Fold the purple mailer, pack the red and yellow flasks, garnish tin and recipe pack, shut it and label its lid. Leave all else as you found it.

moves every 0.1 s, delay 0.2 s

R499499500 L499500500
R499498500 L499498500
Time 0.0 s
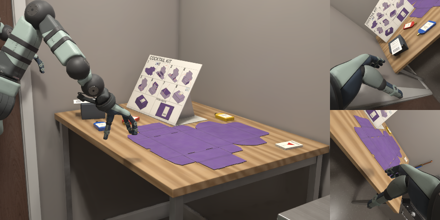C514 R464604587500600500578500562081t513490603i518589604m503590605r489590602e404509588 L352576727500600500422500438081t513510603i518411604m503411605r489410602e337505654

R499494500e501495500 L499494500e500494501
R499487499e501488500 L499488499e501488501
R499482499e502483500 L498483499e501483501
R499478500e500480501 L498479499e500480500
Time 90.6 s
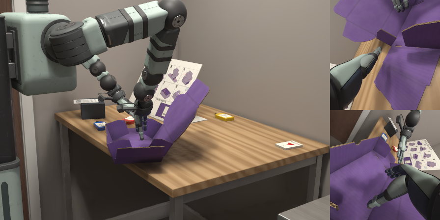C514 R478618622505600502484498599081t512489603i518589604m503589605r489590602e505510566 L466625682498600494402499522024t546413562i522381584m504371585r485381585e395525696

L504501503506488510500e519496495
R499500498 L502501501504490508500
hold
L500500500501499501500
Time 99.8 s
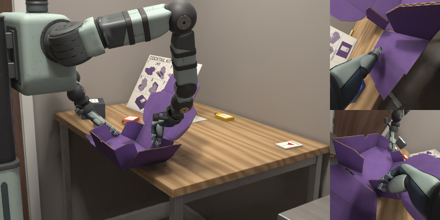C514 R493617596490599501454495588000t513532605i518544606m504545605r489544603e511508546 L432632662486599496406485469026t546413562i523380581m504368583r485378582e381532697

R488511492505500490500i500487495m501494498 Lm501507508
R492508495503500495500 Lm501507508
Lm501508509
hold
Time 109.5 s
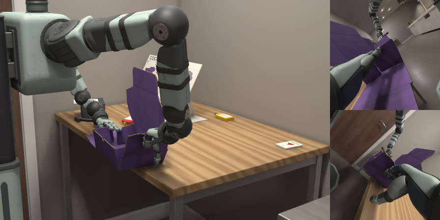C514 R492611558484593533460464584066t512500604i518579605m504579605r489579602e502511498 L444630644513580442448555565025t546413562i521378580m504371586r486378582e390547693

R492486520495500498500 L501514503507499494500i504508509r494508507
R489484523494500497500 Lr493507507
R488485524494500497500 L495511501503499502500t499500500i505510510
R488488524495500498500 Lt498499501r491507507
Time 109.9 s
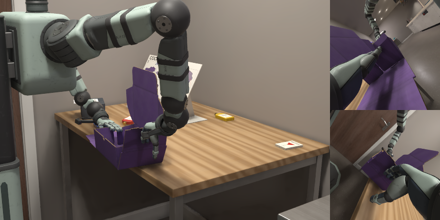C514 R489606565487596527459470586066t512500604i518579605m504578605r489579602e503504503 L447631645521581446453557567026t547413562i519377579m504371586r488379583e390548693

R487491525496500498500 Li506510510r491508508
R486492526496500498500 L496511497t497499501i507509509r491509508
R486494525497499498500 Lt498499501i507510510r491510509
R486499525498499499500m500503499 Lt498499500
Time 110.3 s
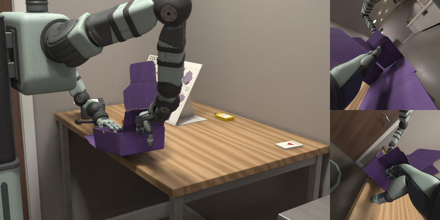C514 R484601575490597520459477588065t512500604i518579605m503577606r489579602e505500511 L446631646521581445454558567026t549413562i521379580m504371586r486376580e390548693

R487501522m500504499 Lt498499500
R492501513m501505499 Lr493510510
Rm501508499
Ri500505499m501510499 Lt496498500i501511511r494510510
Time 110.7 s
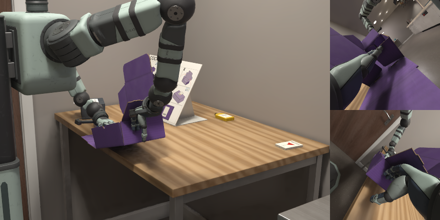C514 R481601583490598519458478588061t512500604i517575606m502573605r489579602e507501518 L446631647522580444455559567027t551415563i525379580m504371586r483376579e390549693

Ri500506499m502511499 Lr495510511
R497502501i501507499m502512499e501503500 L497511494t495497499i500511511r496511511
R500507496501499500500i501507500m502513499 L497508492t494497499i500511511r496512512
R502512491502499501500i501508500m502514499 L498506490i499511512r496513513
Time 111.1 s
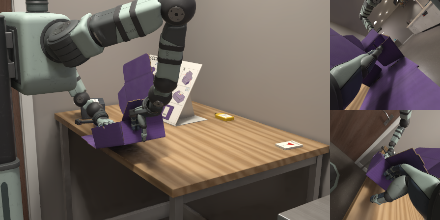C514 R481602583490598520459478588062t512500604i517575605m503574605r489579602e507501517 L446630647522580444455559567027t551415563i525379580m504371586r483376578e390549693

R503512488503499501500m502513499 L499506490r497512512
R503511487503499501500i500506499m502512499 L500507491t492496498
R504511487503499501500m502509499 L500508492t491495497i500510511r497511510
R505510486503499501500m502506499 L500508493t490495497r497510510
